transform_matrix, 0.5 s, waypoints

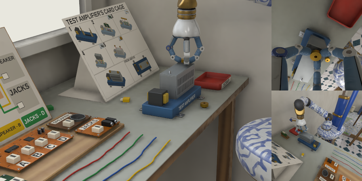R 488 14 112, 1 0 -100, -97 -23 -1, 23, tips 0 -24 133, 14 10 133, -15 10 132. Camera -462 1105 503, 70 -64 -32, -68 -73 -2
matrix: 0.233 -0.972 0.010 0.488 -0.972 -0.233 -0.004 0.014 0.006 -0.009 -1.000 0.112; gripper: 0.023; thumb: 0.000 -0.024 0.133; index: 0.014 0.010 0.133; middle: -0.015 0.010 0.132

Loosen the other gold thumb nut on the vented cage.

matrix: -0.804 -0.595 0.003 0.489 -0.595 0.804 -0.006 0.016 0.001 -0.007 -1.000 0.112; gripper: 0.034; thumb: 0.000 -0.025 0.133; index: 0.022 0.013 0.132; middle: -0.021 0.012 0.132
